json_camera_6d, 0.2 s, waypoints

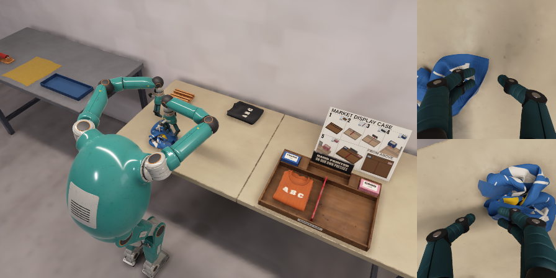R -217 -39 1830, 2 71 71, -78 -43 45, 39, tips 0 -29 145, 12 27 146, -12 28 146. L -305 -174 2013, 0 71 70, 49 -61 62, 39, tips 0 29 145, 12 -28 146, -12 -28 146. Base. Camera 2176, -1 -71 -71
{"right": {"position": [-0.217, -0.039, 1.830], "rotation": [-0.628, 0.556, -0.544, -0.778, -0.434, 0.455], "gripper": 0.039, "thumb": [0.000, -0.029, 0.145], "index": [0.012, 0.027, 0.146], "middle": [-0.012, 0.028, 0.146]}, "left": {"position": [-0.305, -0.174, 2.013], "rotation": [-0.869, -0.345, 0.354, 0.494, -0.611, 0.618], "gripper": 0.039, "thumb": [0.000, 0.029, 0.145], "index": [0.012, -0.028, 0.146], "middle": [-0.012, -0.028, 0.146]}, "base": [0.000, 0.000, 0.000]}

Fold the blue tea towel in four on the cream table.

{"right": {"position": [-0.217, -0.039, 1.831], "rotation": [-0.622, 0.561, -0.546, -0.783, -0.430, 0.450], "gripper": 0.038, "thumb": [0.000, -0.029, 0.146], "index": [0.012, 0.027, 0.146], "middle": [-0.012, 0.028, 0.146]}, "left": {"position": [-0.305, -0.139, 2.047], "rotation": [-0.869, -0.345, 0.354, 0.494, -0.575, 0.652], "gripper": 0.040, "thumb": [0.000, 0.029, 0.145], "index": [0.012, -0.027, 0.146], "middle": [-0.012, -0.028, 0.146]}, "base": [0.000, 0.000, 0.000]}
